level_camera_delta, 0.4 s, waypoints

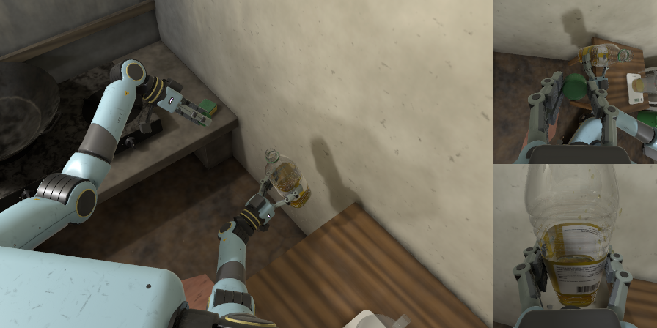R 115 999 683, 69 -16 71, 68 -19 -71, 76. L -119 820 758, 71 70 4, 47 -44 -76, 35. Camera 1146, -1 80 60, 100 1 0

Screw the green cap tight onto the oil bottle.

R457485549486485472491 L500500500500500500491
